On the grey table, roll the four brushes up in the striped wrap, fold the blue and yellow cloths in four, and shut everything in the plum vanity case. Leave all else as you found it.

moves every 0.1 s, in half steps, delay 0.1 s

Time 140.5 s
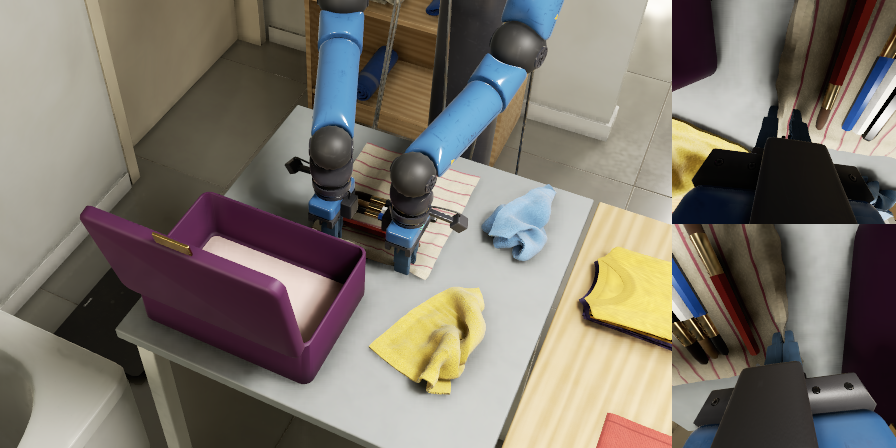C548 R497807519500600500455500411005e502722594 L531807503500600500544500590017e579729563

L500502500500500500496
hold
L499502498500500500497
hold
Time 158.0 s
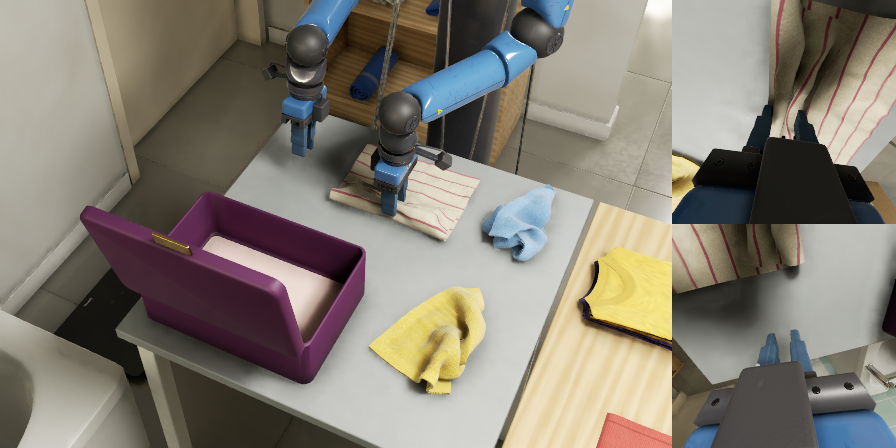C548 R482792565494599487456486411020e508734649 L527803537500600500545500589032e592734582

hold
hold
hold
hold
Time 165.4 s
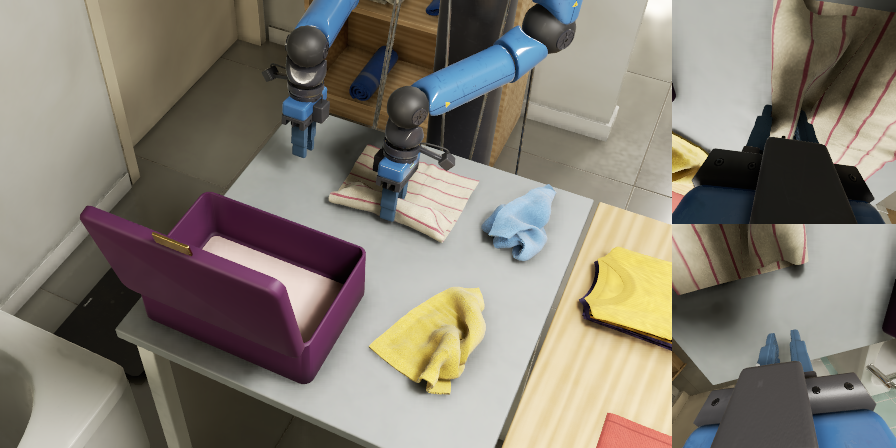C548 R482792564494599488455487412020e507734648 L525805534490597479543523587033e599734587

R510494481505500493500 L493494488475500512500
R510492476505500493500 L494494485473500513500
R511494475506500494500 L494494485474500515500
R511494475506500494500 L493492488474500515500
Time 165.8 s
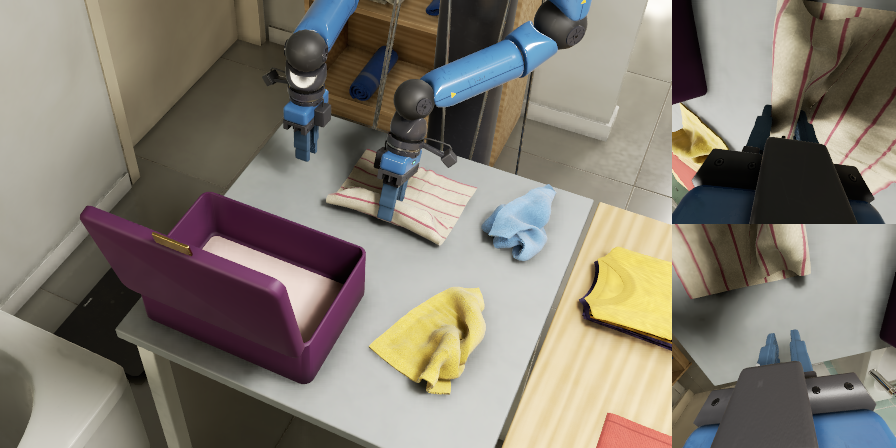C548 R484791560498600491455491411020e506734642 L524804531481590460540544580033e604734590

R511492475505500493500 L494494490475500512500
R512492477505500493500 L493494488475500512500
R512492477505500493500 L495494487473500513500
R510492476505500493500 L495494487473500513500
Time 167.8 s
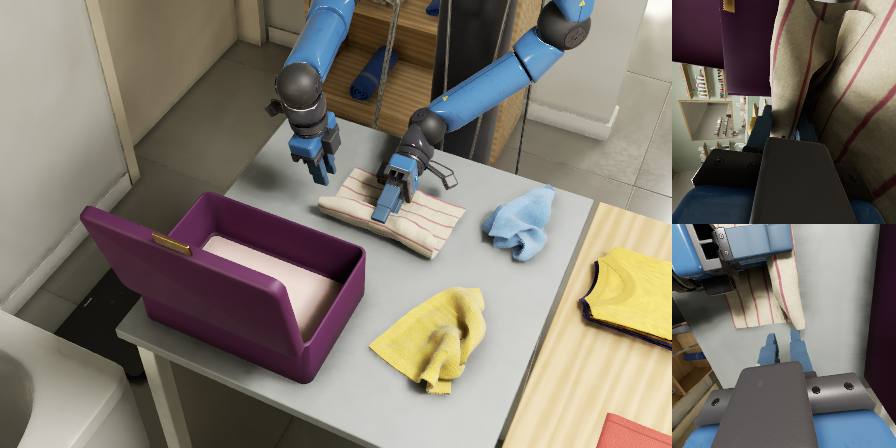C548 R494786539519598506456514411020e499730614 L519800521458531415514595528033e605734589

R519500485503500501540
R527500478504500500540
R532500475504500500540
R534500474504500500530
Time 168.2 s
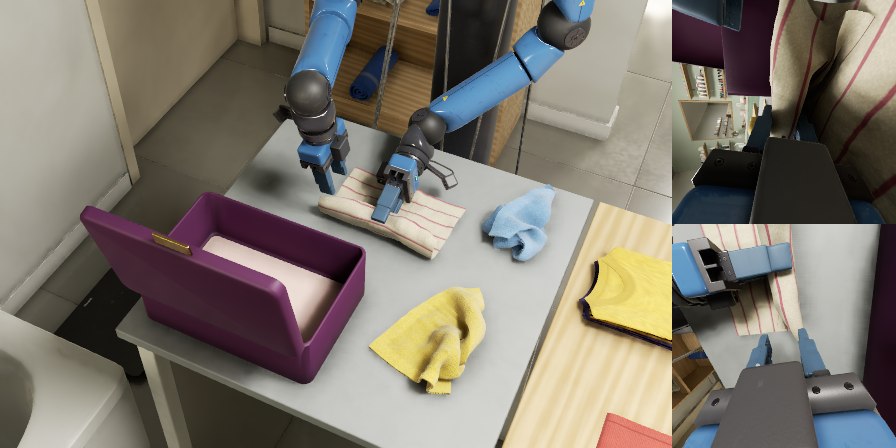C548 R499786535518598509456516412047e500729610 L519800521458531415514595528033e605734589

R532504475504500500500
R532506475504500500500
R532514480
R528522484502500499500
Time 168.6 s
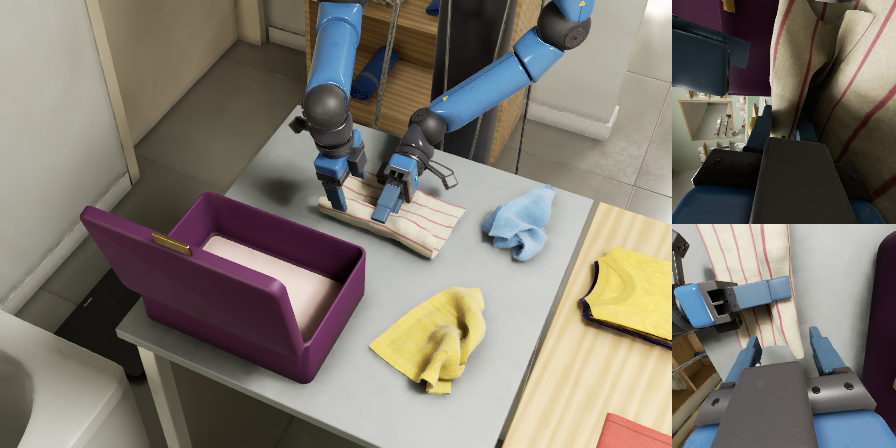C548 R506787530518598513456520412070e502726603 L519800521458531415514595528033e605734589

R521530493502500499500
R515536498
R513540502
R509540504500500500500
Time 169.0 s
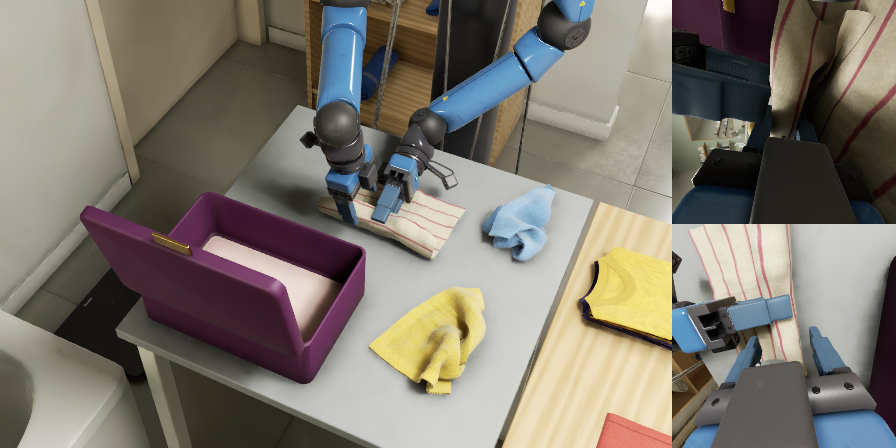C548 R510794528519597514456521413070e503724599 L519800521458531415514595528033e605734589

R506536506
R506530506
R505522504
R504512503
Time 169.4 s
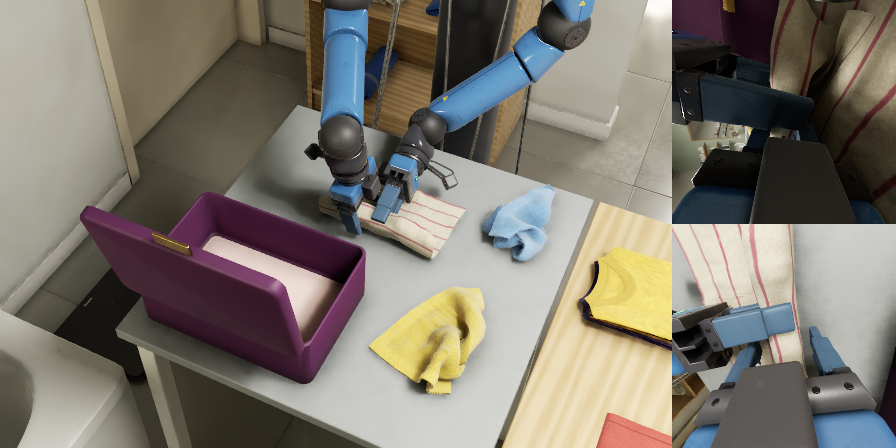C548 R512802529519597514456521413070e504724598 L519800521458531415514595528033e605734589

R500504500
hold
R500500500
hold
R501500502500500500497
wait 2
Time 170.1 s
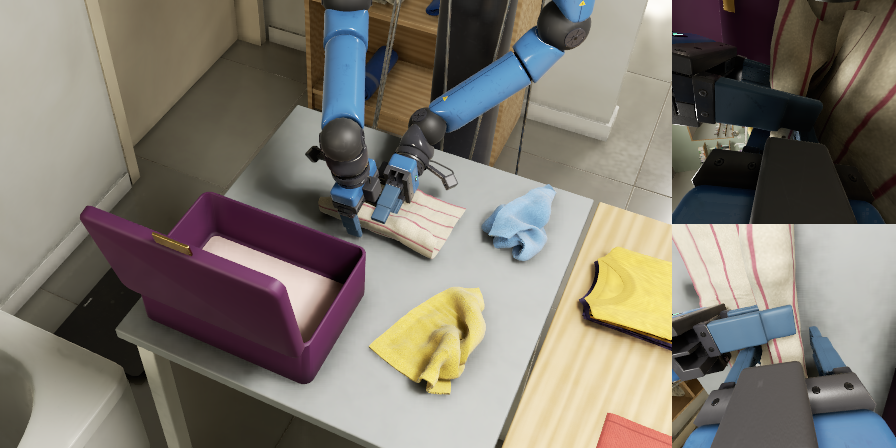C548 R512803530519597514456521413070e504724598 L519800521458531415514595528033e605734589

hold
R500500500500500500497
hold
R500498500500500500497
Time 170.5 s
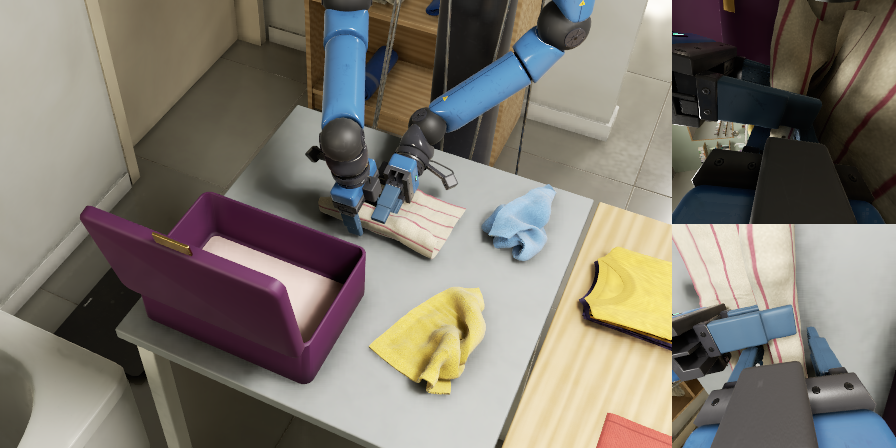C548 R512803530519597514456521413064e504724598 L519800521458531415514595528033e605734589

hold
R500500500500500500497
hold
R500500500500500500497
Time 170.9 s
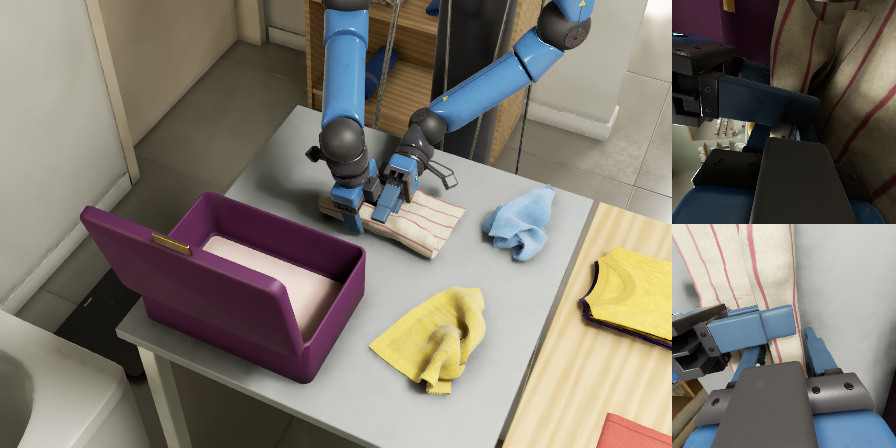C548 R512803530519597514456521413058e504724598 L519800521458531415514595528033e605734589

hold
R500498500500500500497
hold
R500500500500500500497
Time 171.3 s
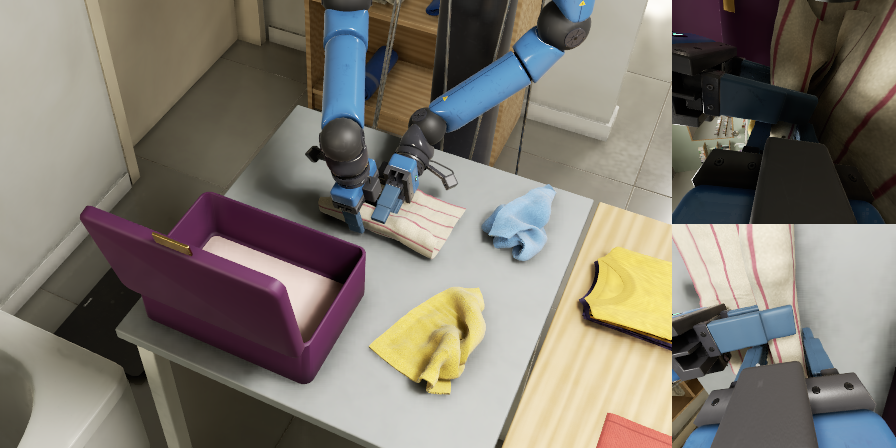C548 R512803529519597514456521413052e504724598 L519800521458531415514595528033e605734589

hold
R500500500500500500497
hold
R500500500500500500497
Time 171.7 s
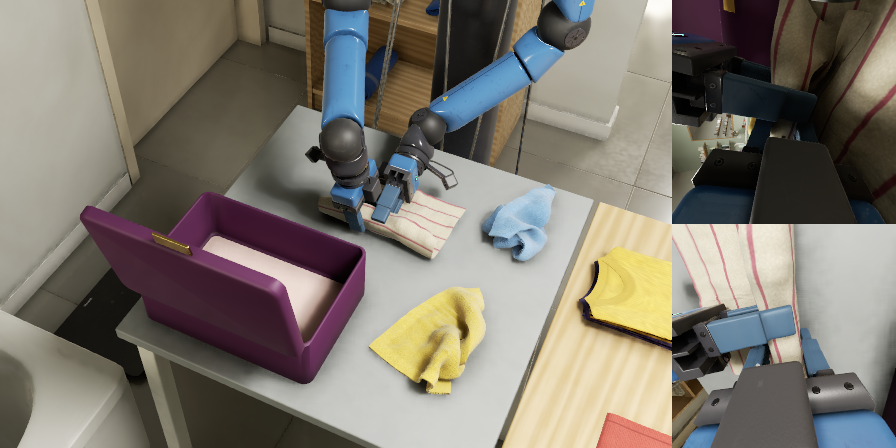C548 R512803529519597514456521413046e504724598 L519800521458531415514595528033e605734589

hold
R500498500500500500497
hold
R501500502500500500497
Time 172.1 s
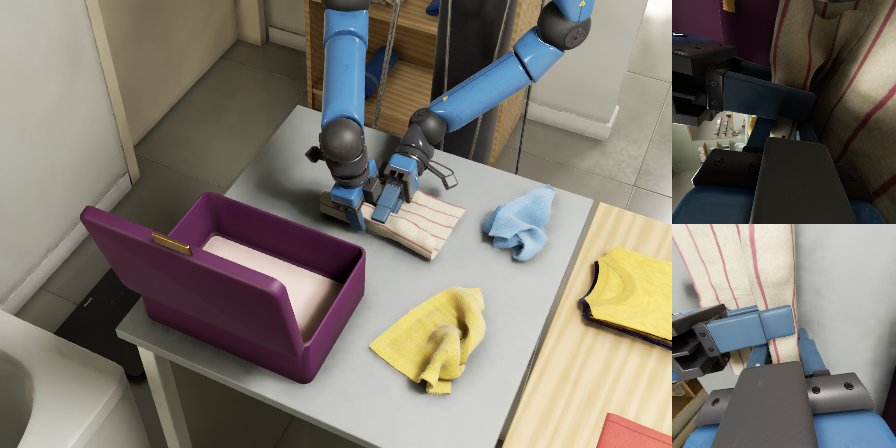C548 R512803529519597514456521413040e504724598 L519800521458531415514595528033e605734589

hold
R501500502500500500497
hold
R499500503500500500497
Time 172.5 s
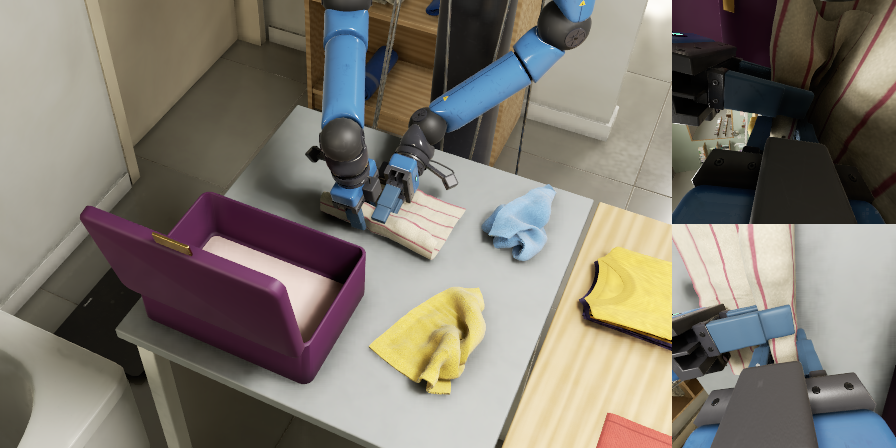C548 R512803529519597514456521413035e504724598 L519800521458532415514595528033e605734589

hold
hold
R501500502 L499498498498500501500
hold
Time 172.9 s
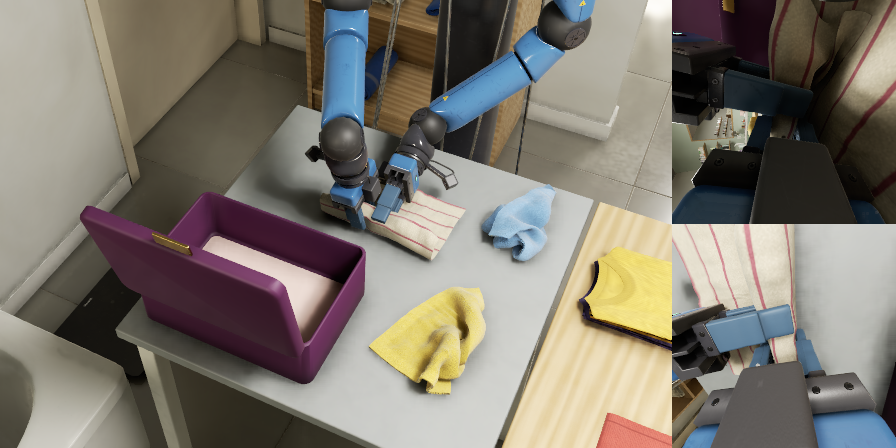C548 R512803529518597513455520413034e504724598 L519800521458531415514595528033e605734589

hold
hold
L499498498500500500508
hold
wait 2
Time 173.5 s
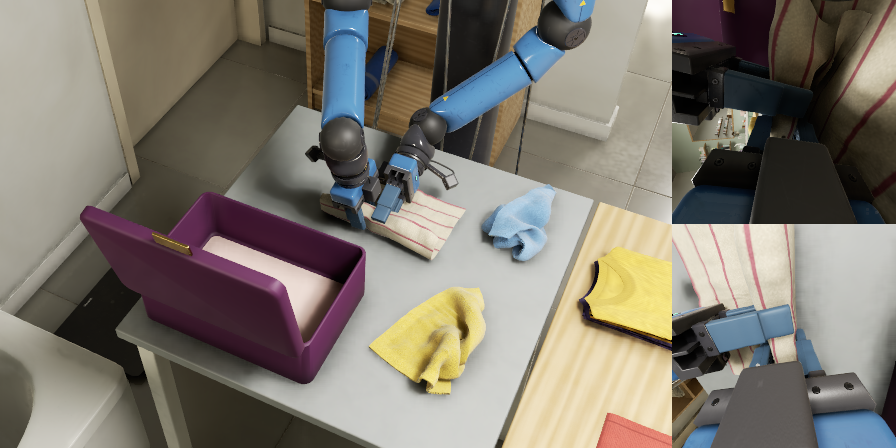C548 R512803529518597513455520413034e504724598 L519800521458531415514595528033e605734589

R501500502500498500497
R500500500
L501502502
L503502505
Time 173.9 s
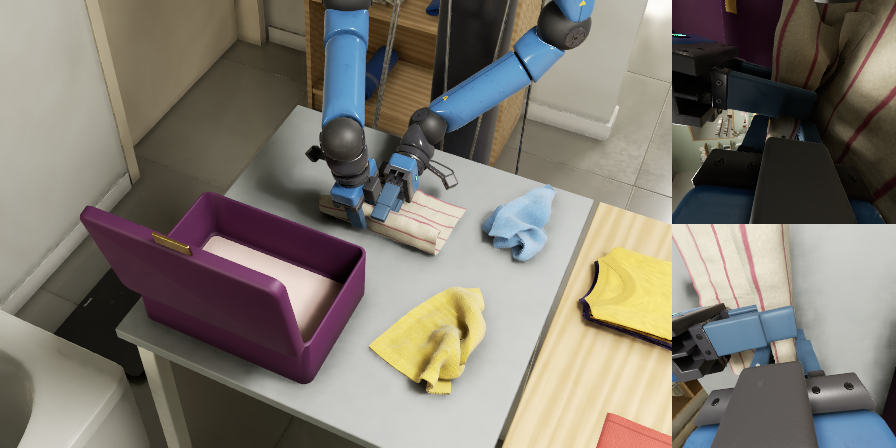C548 R512803530518597514456521413033e504724598 L519800521457531415514595527040e605734589

L505500509
L509496516
L513490523
L515488526
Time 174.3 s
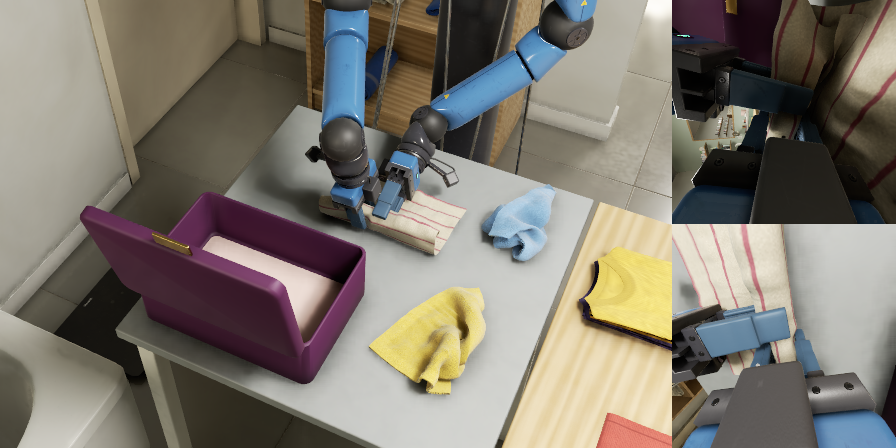C548 R512803530518597514456521413031e504724598 L520800523458531415514595528041e607734589

L513486527
L511488524
L511492519
R500500500500500500497 L508494514
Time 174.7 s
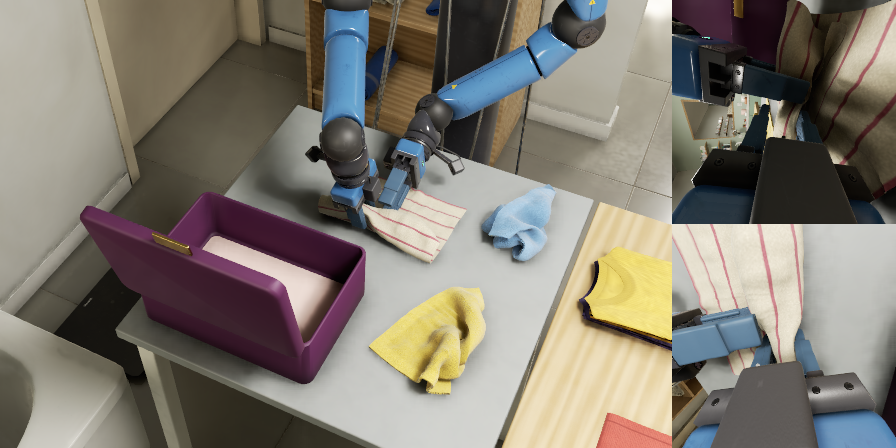C548 R512803530518597514456521413030e504724598 L523797529458531415514595528041e612733589

L503496510
hold
R500498500500500500509
L500498500
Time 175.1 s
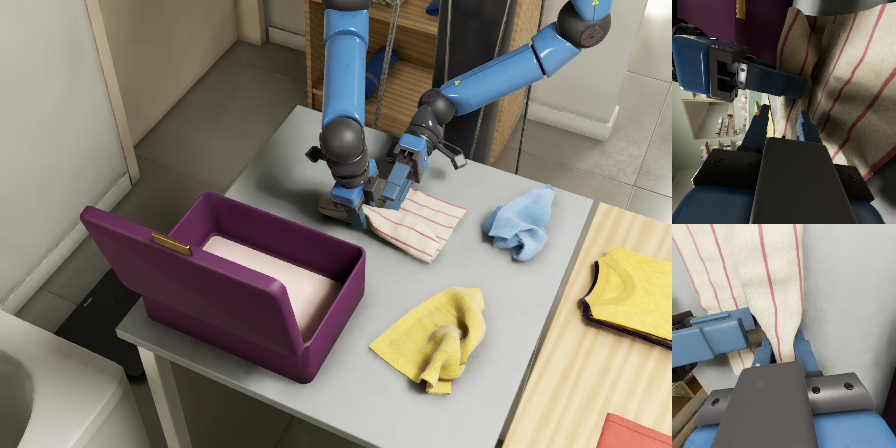C548 R512803530518597514456521413030e504724598 L524796531458531415514595528041e614733589

hold
hold
hold
hold
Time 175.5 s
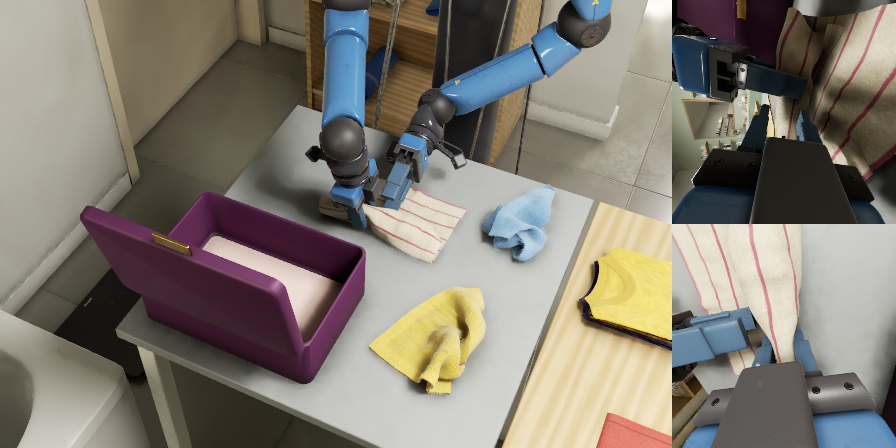C548 R512803530518597514456521413029e504724598 L524796531458531415514595528041e614733589

hold
L508496498503502498500
L516492496510502497500
L530488492518504495500
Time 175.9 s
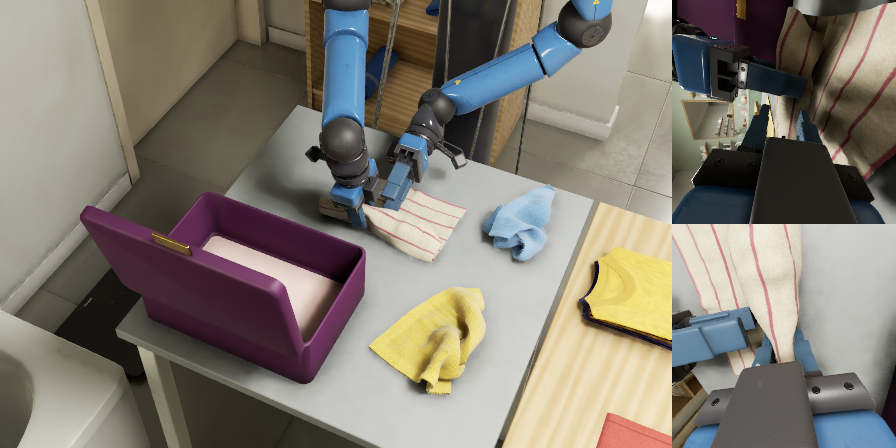C548 R512803530518597514456521413029e504724598 L524796531457532416515595529041e615733589

L541484491526508493500
L544482489527508492500
L542480488527508492500
L533482489529506491500
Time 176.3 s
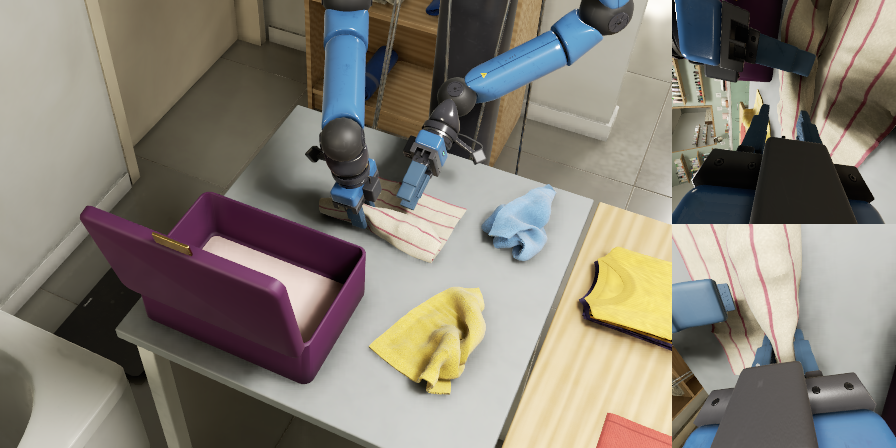C548 R512803529518597514456521413029e504724598 L532793529456549425521587544041e626729596

L524486489529506491500
L516490488528506489500
L514492488528504489500
L510494490531504490500
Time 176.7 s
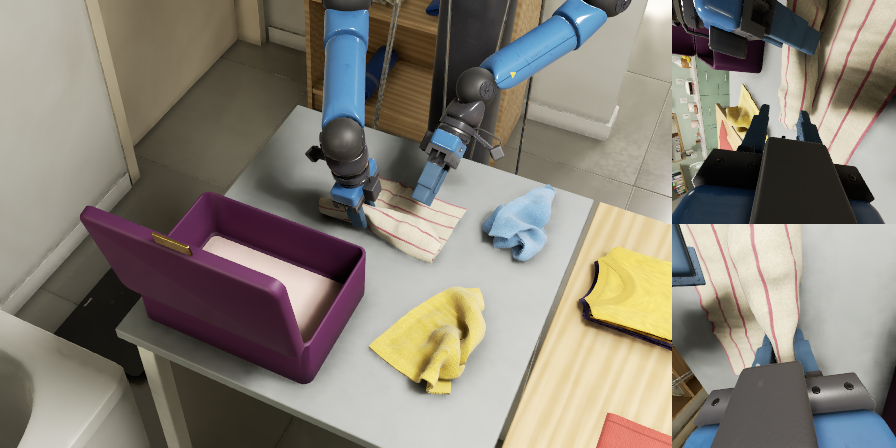C548 R512803530518597514456521413029e504724598 L538789526457567439529574561041e626728606

L509496491531504490500
L506498490530504488500
L504500491530504488500
L501502493530502488500
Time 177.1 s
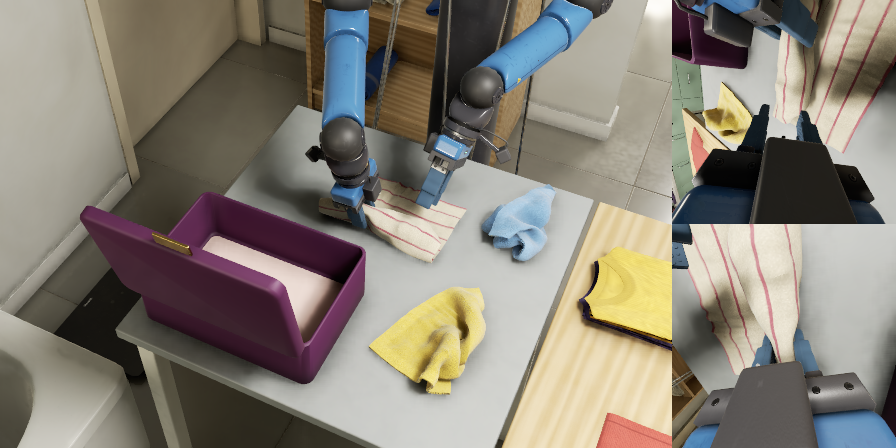C548 R512803530518597514456521413029e504724598 L540788523462582458536556575041e617730606

L498504497529500486500
L494506497531500485500
L494510497531502485500
L490514499529502486500
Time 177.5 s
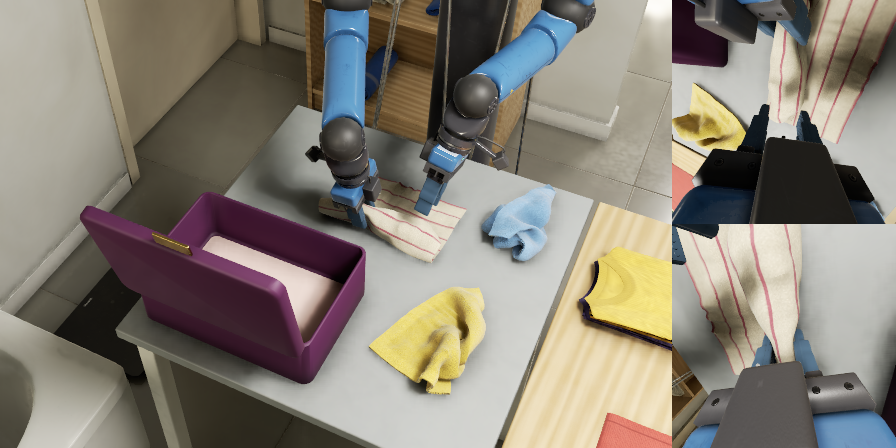C548 R512803530518597514456521413029e504724598 L540789522470593478542533585041e607733597

L487514501529500486500
L487512501527500487500
L489510501523500487500
L494508501516500491500
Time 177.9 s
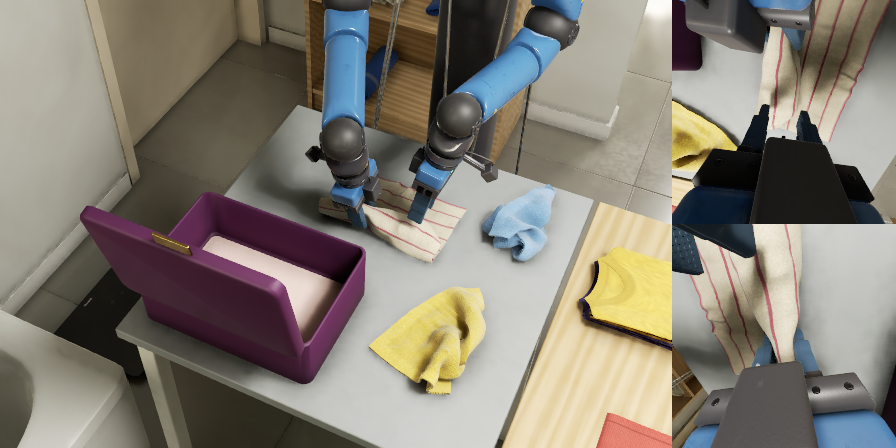C548 R512803530518597514456521413029e504724598 L537792522480598499545510589041e598734586

L496506500509500495500
hold
L501500502502500499500
hold
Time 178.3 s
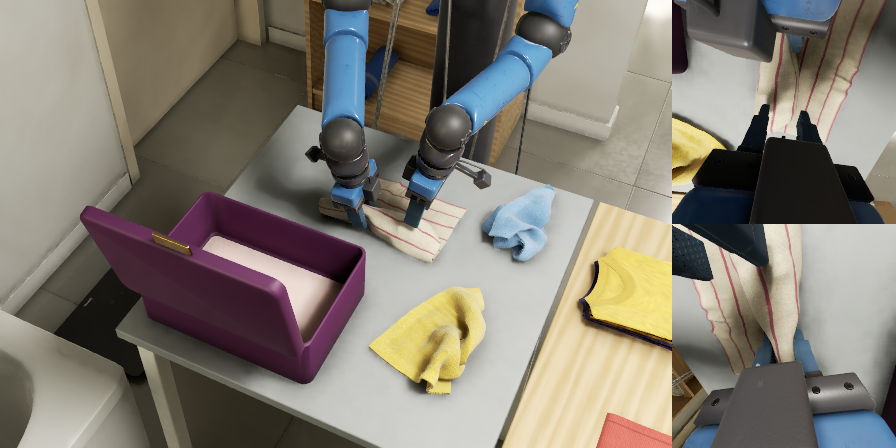C548 R512803529518597514456521413029e504724598 L536794522484599507545500589041e594734581

hold
hold
L498504501500500500540
L498510501500500500540
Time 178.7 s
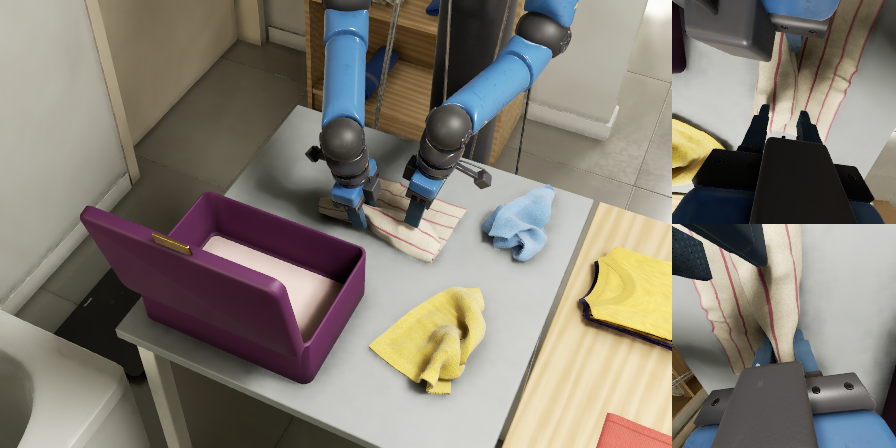C548 R512803530518597514456521413029e504724598 L536794522485599508545500589041e594734581

L497520502500500500540
L497528502500500500540
L495532503500500500540
L495532503498500501540
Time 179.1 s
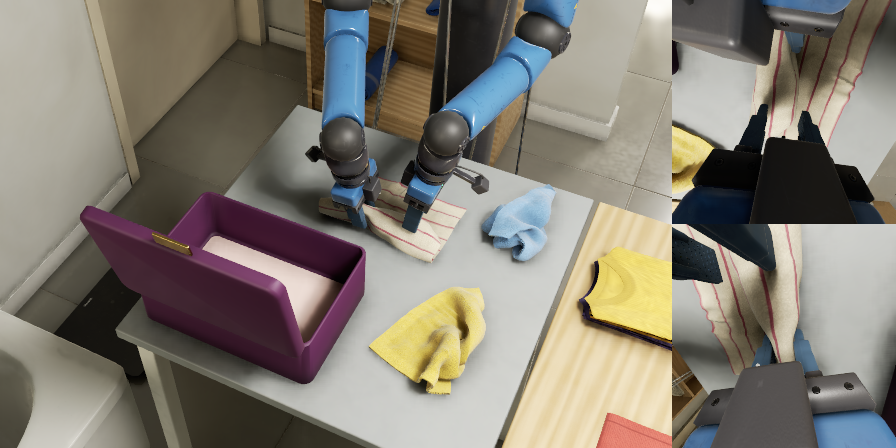C548 R512803530518597514456521413029e504724598 L536798523485599508545500589052e594734580

L497530502498500501527
L497526502
L497518502
L498510501
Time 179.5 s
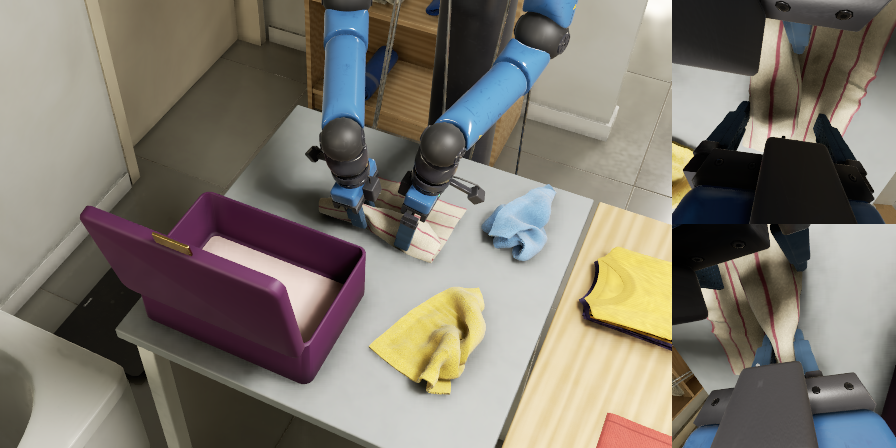C548 R512803530518597514456521413029e504724598 L535805523484599508545500589093e593734580

L500504500
hold
hold
L500500500500500500497
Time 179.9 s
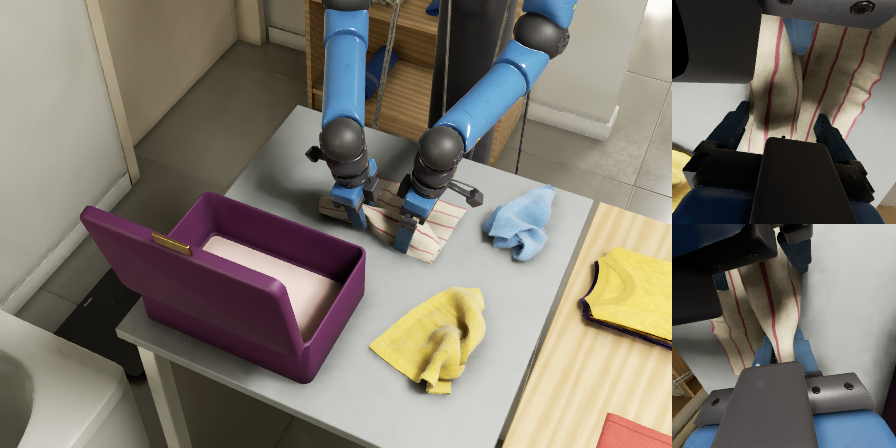C548 R512803530518597514456521413029e504724598 L534806523484598507545500589093e593734580

hold
hold
hold
L500498500500500500497
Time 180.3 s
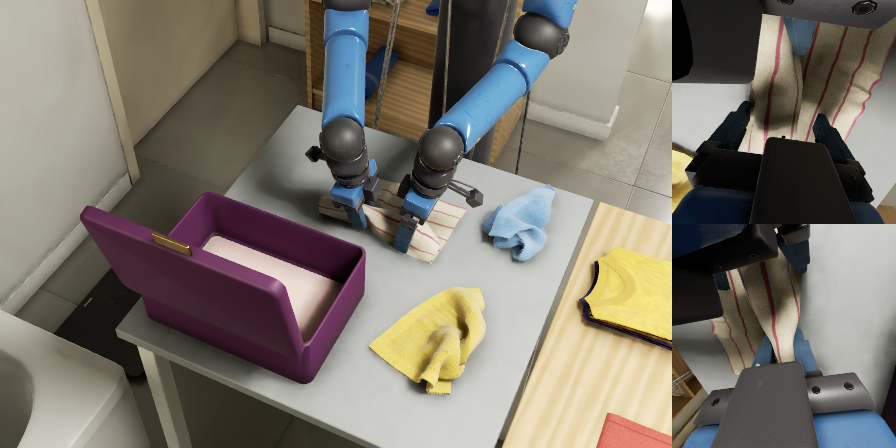C548 R512803530518597514456521413029e504724598 L534806523484598507545500589090e593734580

hold
L501500502500500500497
hold
L500500500500500500497
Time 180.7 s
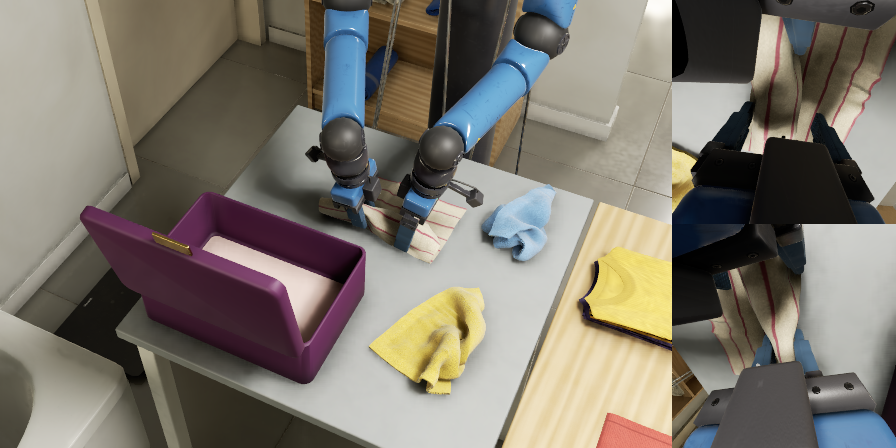C548 R512803530518597514456521413029e504724598 L534806523484598507545500589084e593734580

hold
L500500500500500500497
hold
L500498500500500500497
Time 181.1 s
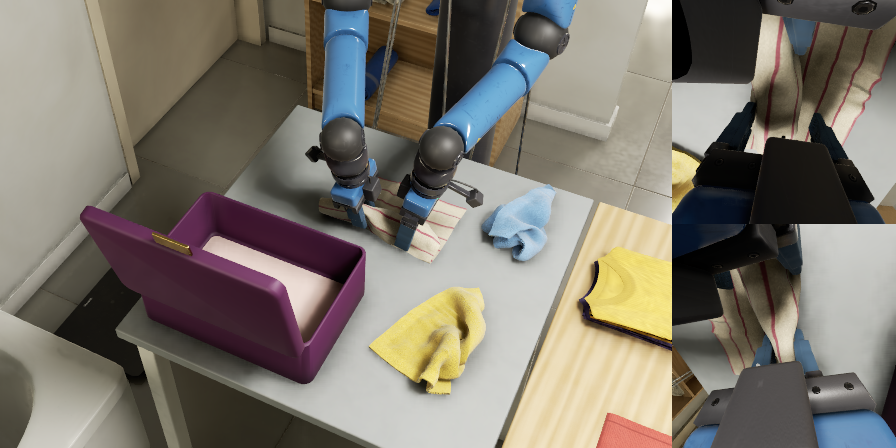C548 R512803530518597514456521413029e504724598 L534806523484598507545500589078e593734580

hold
L500500500500500500497
hold
L500500500500500500497
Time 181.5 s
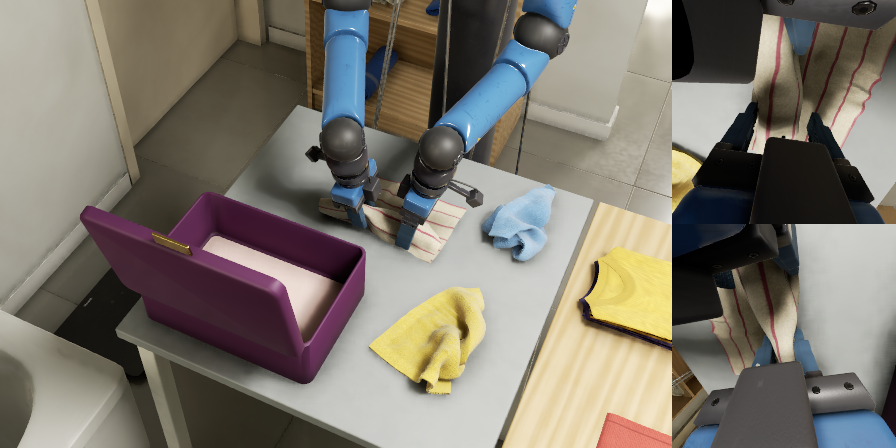C548 R512803530518597514456521413029e504724598 L534806523484598507545500589072e593734580

hold
L501498502500500500497
hold
L500500500500500500497
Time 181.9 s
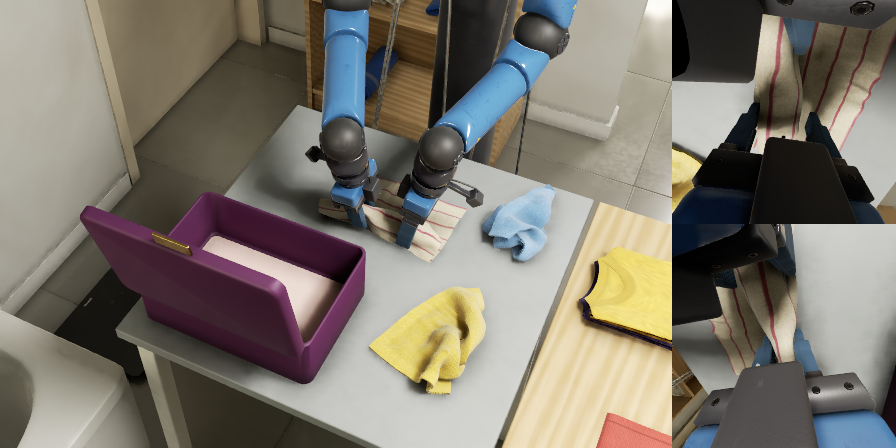C548 R512803530518597514456521413029e504724598 L534806523484598507545500589066e593734580

hold
L500500500500500500497
hold
L501500502500500500497
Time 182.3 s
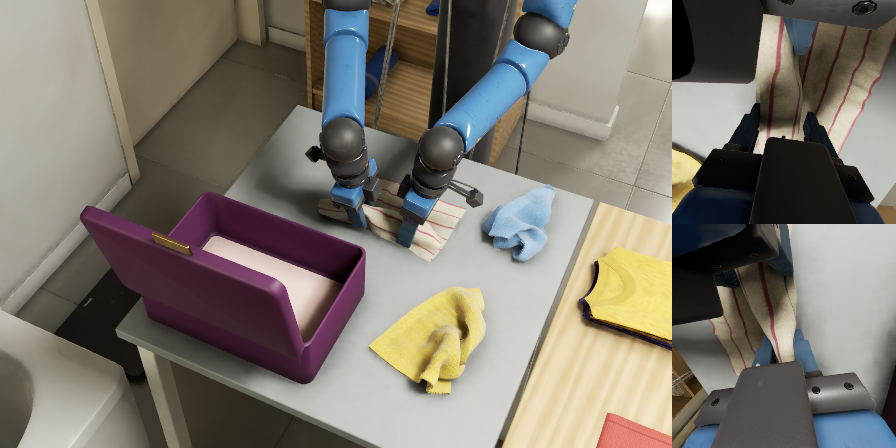C548 R512803530518597514456521413029e504724598 L534806523484598507545500589060e593734580

hold
L500498500500500500497
hold
L500500500500500500497
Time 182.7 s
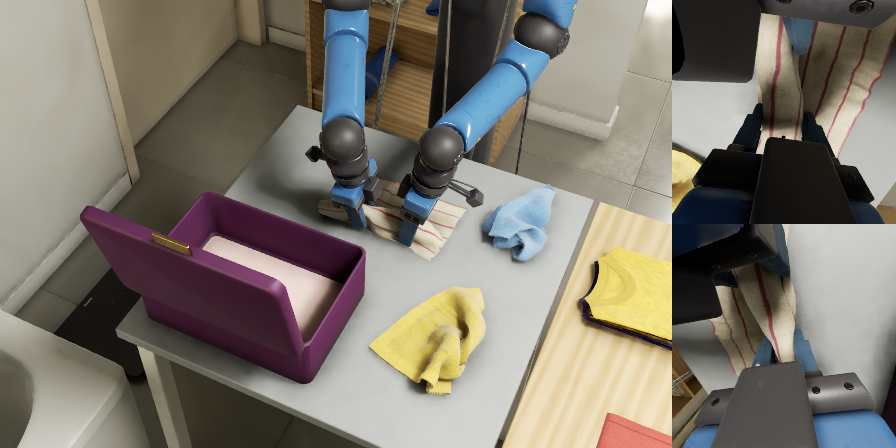C548 R512803530518597514456521413029e504724598 L534806523484598507545500589054e593734580

hold
L500500500500500500497
hold
L500500500500500500497
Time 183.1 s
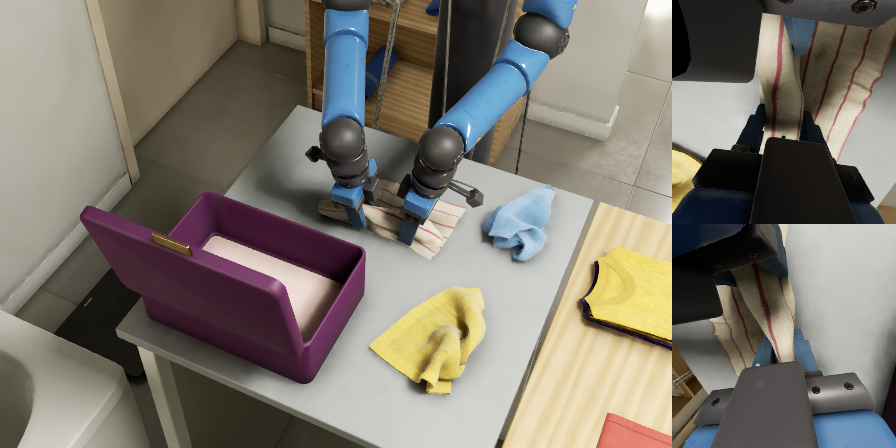C548 R512803530518597514456521413029e504724598 L534806523484598507545500589049e593734580

hold
L500498500500500500497
hold
L501500502500500500497
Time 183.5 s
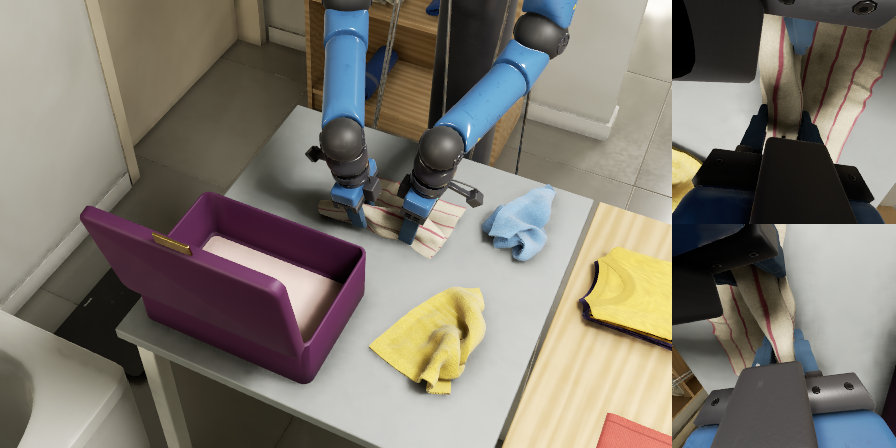C548 R512803530518597514456521413029e504724598 L534806523484598507545500589043e593734580

hold
L500500500500500500497
hold
L500500500500500500497
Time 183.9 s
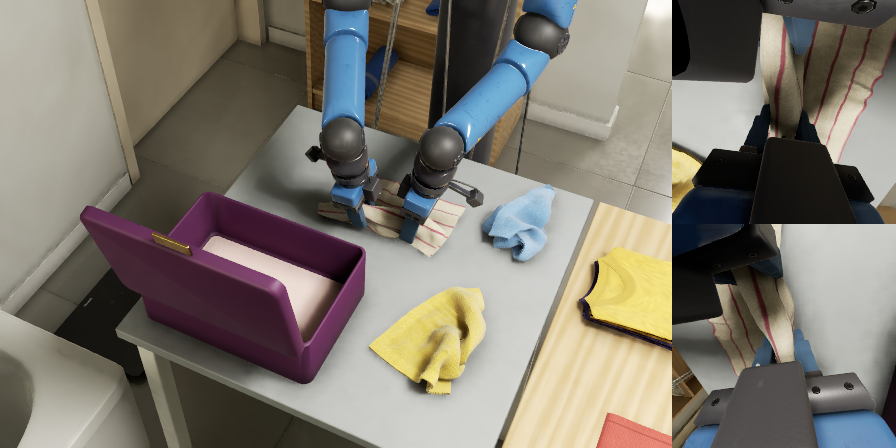C548 R512803530518597514456521413029e504724598 L534806523484598507545500589037e593734580

hold
hold
hold
hold
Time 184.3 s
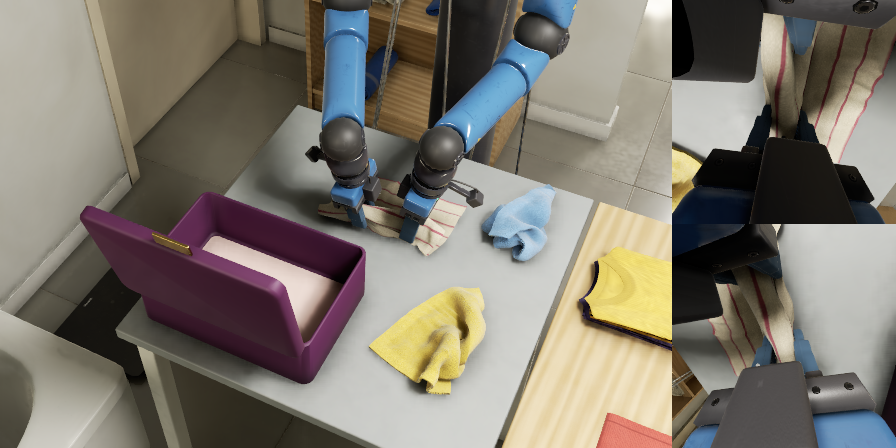C548 R512803530518597514456521413029e504724598 L534806523484598507545500589034e593734580

hold
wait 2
L499498498
L498498497
L497500495
